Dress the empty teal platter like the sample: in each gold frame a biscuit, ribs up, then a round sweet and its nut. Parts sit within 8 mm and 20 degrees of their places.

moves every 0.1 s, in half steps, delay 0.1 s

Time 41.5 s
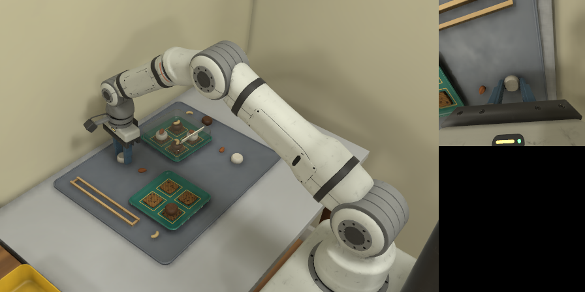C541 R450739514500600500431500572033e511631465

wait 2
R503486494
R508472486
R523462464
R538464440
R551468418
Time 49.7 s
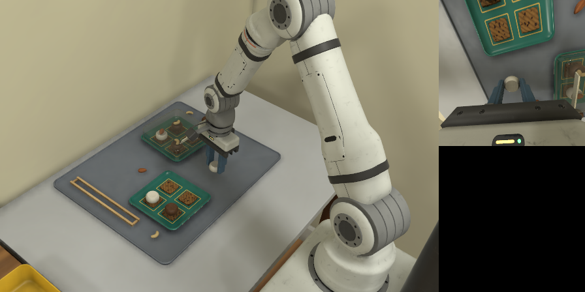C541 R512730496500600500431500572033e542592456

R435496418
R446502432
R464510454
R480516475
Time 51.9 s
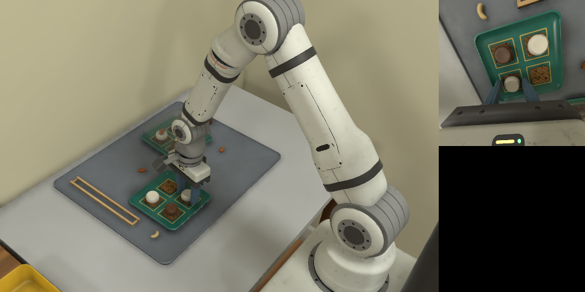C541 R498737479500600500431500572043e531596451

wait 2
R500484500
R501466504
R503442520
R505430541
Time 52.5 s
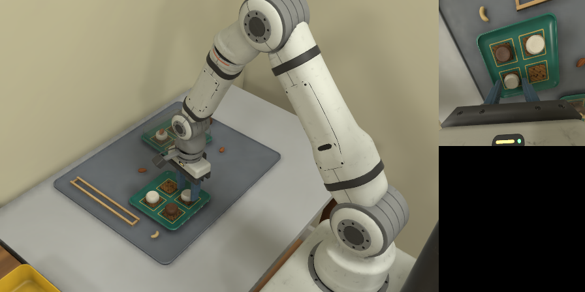C541 R498731480500600500431500572043e534593449

R508434572
R513448596500500500503
R513464613
R513476616
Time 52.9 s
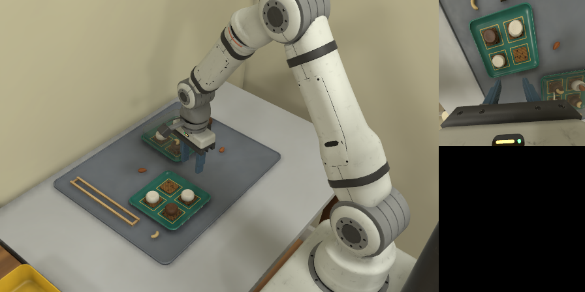C541 R500720498499600500431500572046e541591453

R515484617
R514488619
R515492620
R515496620
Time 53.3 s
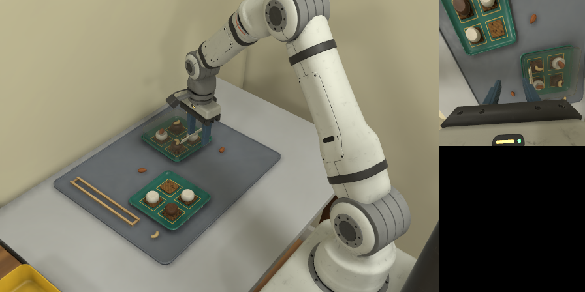C541 R503717522500600500431500572046e543597465

R515500620
R514504619
R515512617
R515522614
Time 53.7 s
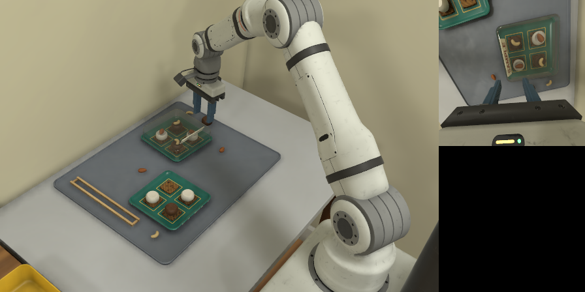C541 R506717546500600500431500572046e544609477

R513540602
R510552585
R505552552
R502542524
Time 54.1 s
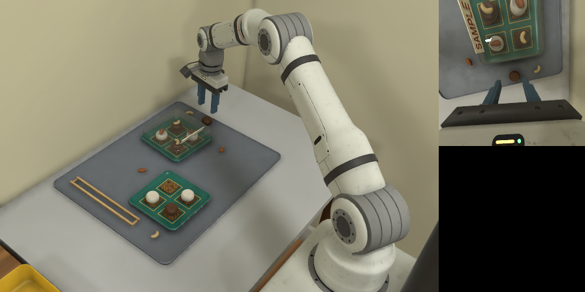C541 R508727563500600499431501572046e544626489

R500526503
R500512500
R500504500
hold
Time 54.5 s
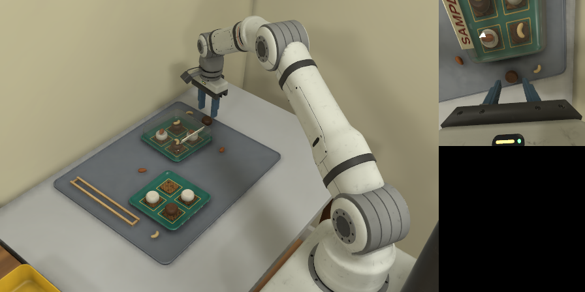C541 R508730564500600500431500572046e544629490

hold
hold
R500516497
R500532497
R500542497
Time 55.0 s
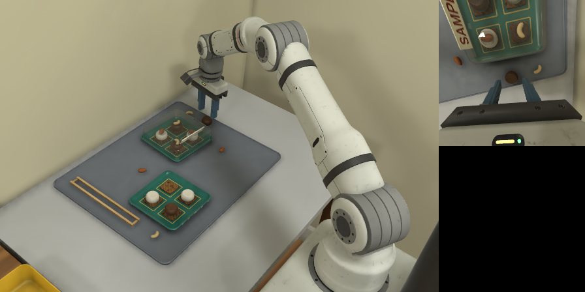C541 R508733563500600500431500572046e544630490

R501536499
R501524499
R500512500
hold
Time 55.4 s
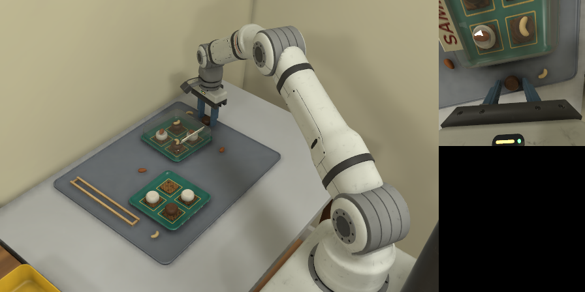C541 R508739563500600500431500572046e543633491

R500502500
hold
R501500499500500500484
hold
R500498500
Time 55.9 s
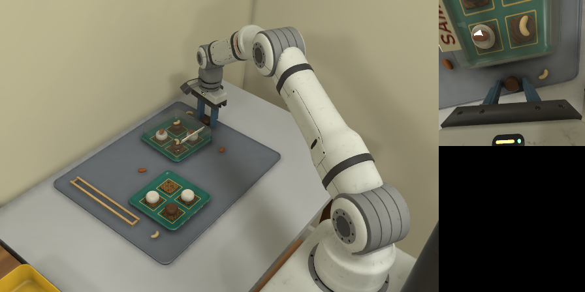C541 R508739563500600500431500572043e543633491

hold
hold
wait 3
R500484500
R500464500
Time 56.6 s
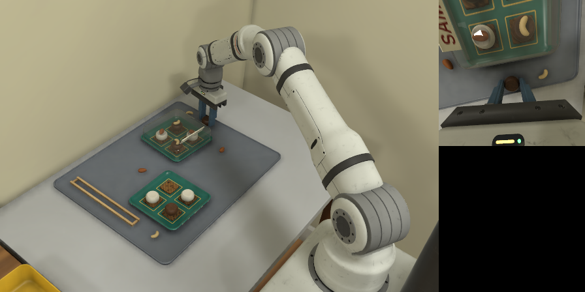C541 R508739563500600500431500572033e543633491

R500434497
R497416489
R488414461500502500500
R477428428499504499500
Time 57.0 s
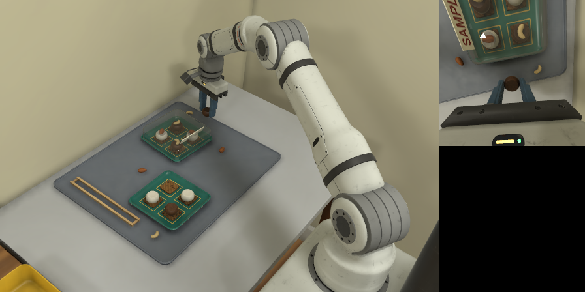C541 R508726562500600500431500572033e544622486

R470448402499504499500
R467466390499506499500
R465482386500508500500
R465490386500508500500
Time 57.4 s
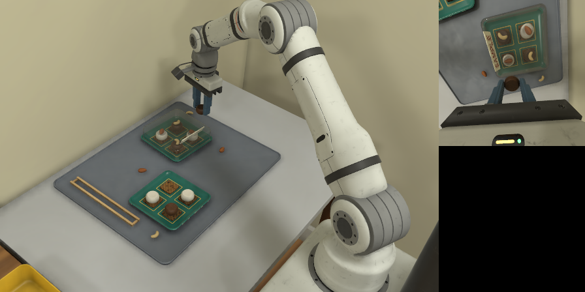C541 R502716542500600500434500575033e542606473

R465496386499506501500
R465500386497508500500
R464504385499508499500
R463510386500508500500
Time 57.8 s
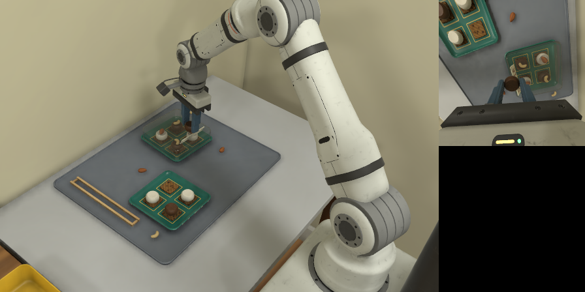C541 R495716519500600500438500578033e539598461

R464518388500506500500
R468528392499506501500
R471544406
R477556423499504501500
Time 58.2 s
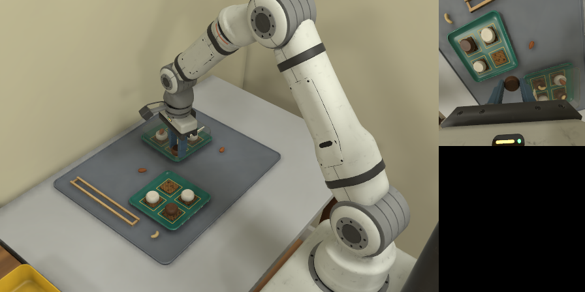C541 R487720497500600500442500581033e533595452

R486554454
R494542480500502500500
R499526496
R500514500
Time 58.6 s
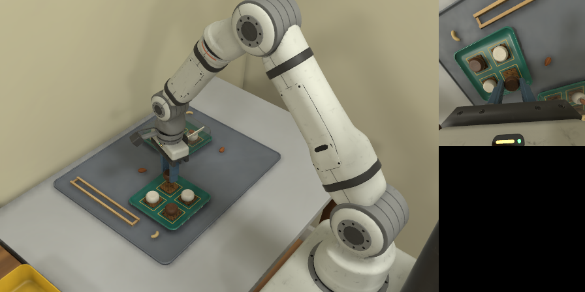C541 R485730488500600500443500582033e528598452

hold
hold
hold
R501508499
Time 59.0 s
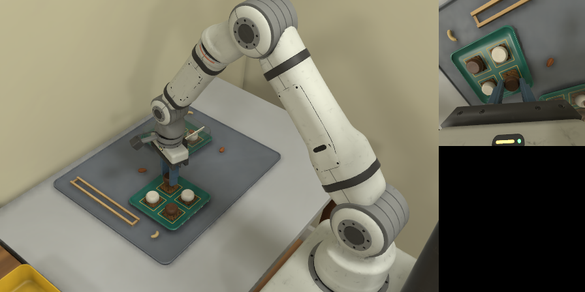C541 R485731488500600500443500582033e528599453

R501518499
R501524499
R500522500
R501514501
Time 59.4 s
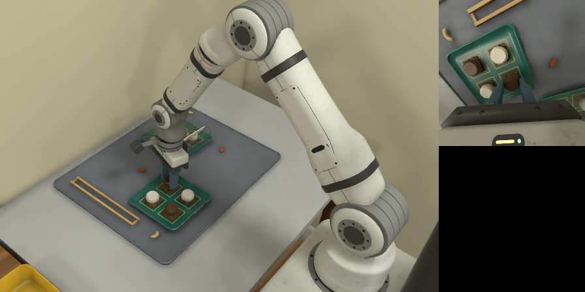C541 R485735488500600500443500582033e526601454

R501508501500500500510
R500502500
hold
hold
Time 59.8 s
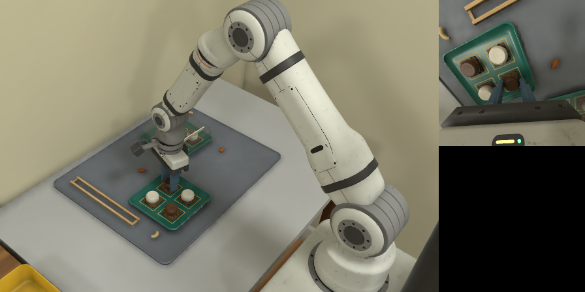C541 R485737488500600500443500582043e526602454

hold
hold
R500486500
R499472501
R487454510500502500500
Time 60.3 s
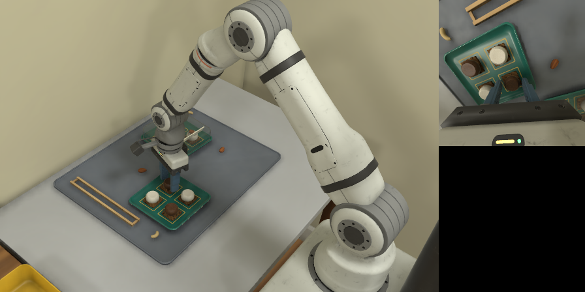C541 R485734488500600500443500582043e527600454

R474448522500506500500
R444460543500514500500
R425482558500522500484
R419506561499522499500
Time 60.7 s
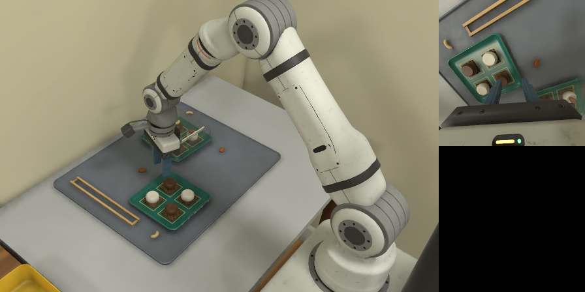C541 R475726496500600500450500587043e526602454

R430518552500518500500
R457524533500510500500
R478524517501506501500
R494518506
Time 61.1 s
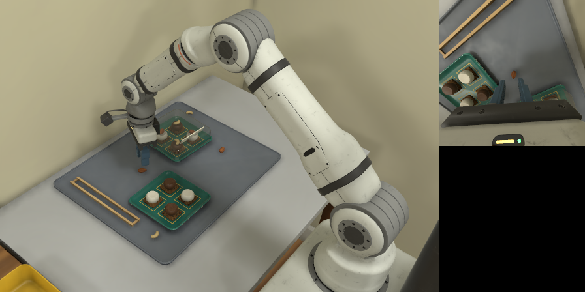C541 R465731504501600499458501591027e520612459

R499510501
hold
hold
hold
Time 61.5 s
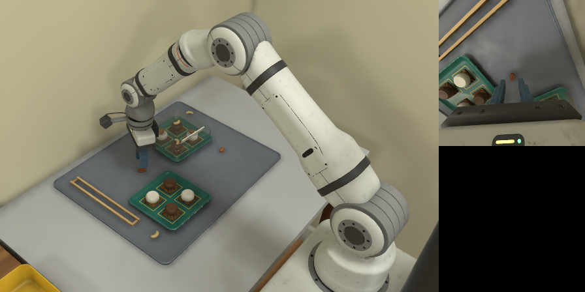C541 R465732504500600500459500591027e519613459

R500516500500502500500
R500532500500506500500
R500540500
R499532501
R500522500
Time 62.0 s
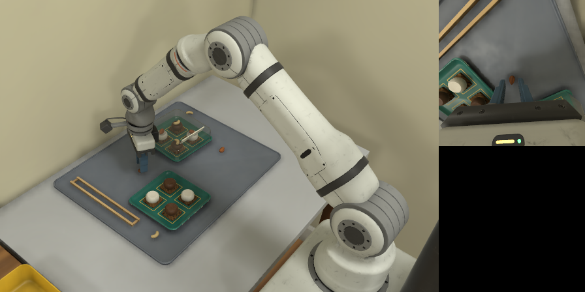C541 R465738504500600500461500592027e517617461

R500512500
R501504499
hold
R501500501500500500482
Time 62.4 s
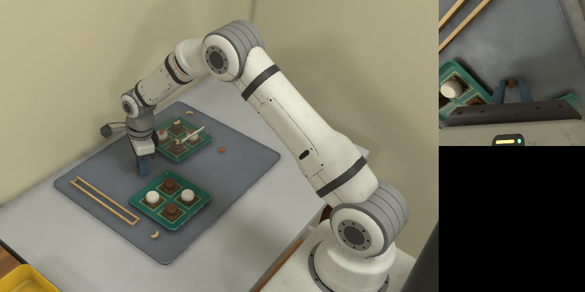C541 R465740504500600500461500592027e517618461

hold
R500500500
hold
hold
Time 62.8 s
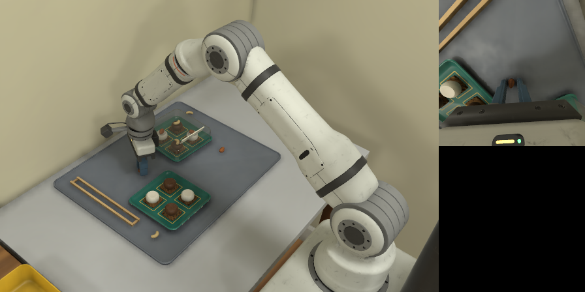C541 R465740504500600500461500592014e517618461

hold
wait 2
R503486497
R504470490500498500500
R511456469500492500500
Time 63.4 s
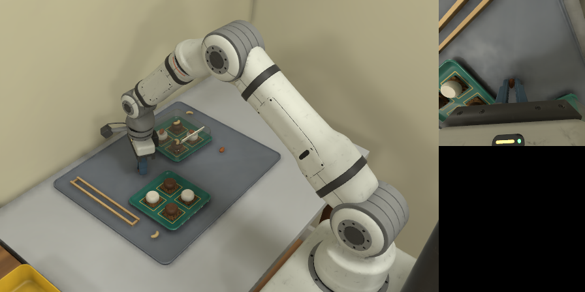C541 R465739504500600500461500592013e518616460

R520452444500484500500
R530450420500474500500
R535454406500466500500
R536464405499466499500
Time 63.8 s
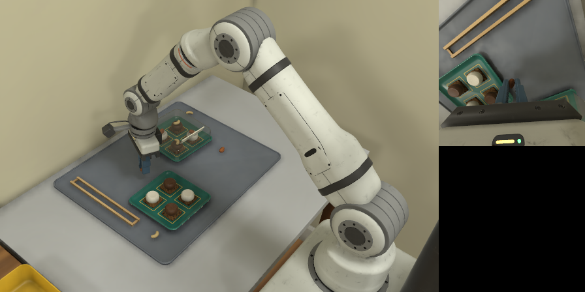C541 R469729492500600500449499586013e523603451

R531478413499470499500
R523496439499480499500
R515510464
R505514486
